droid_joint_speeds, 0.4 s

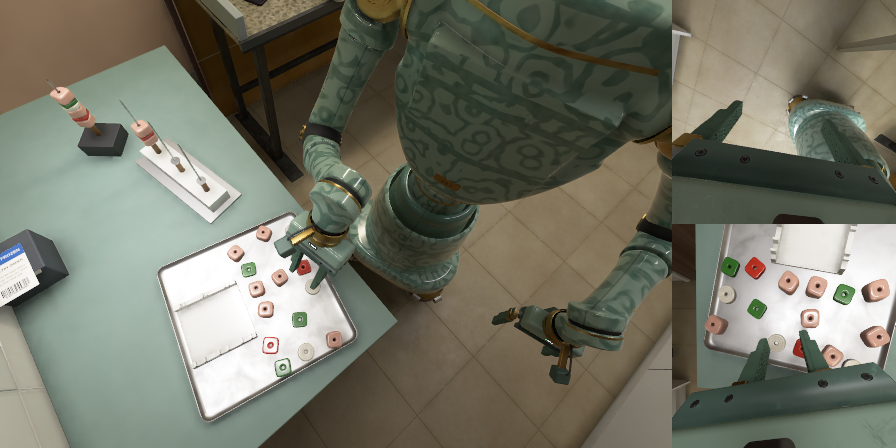R joints 31 11 -31 121 61 -144 -84, 488 -141 816, 43 -5 -90, -10 -100 1, 42. L joints -8 34 -4 124 71 -120 62, 305 323 674, 0 0 -100, 0 -100 0, 110. Torso joints 247. Base. Camera 606 -28 1413, -37 -19 -91, -54 84 5

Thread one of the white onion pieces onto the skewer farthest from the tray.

[0.06, -0.07, -0.10, -0.11, -0.09, 0.05, 0.02, 0.62, 0.00, 0.00, 0.00, 0.00, 0.00, 0.00, 0.00, 0.00, 0.000, 0.000, 0.000, 0.000]
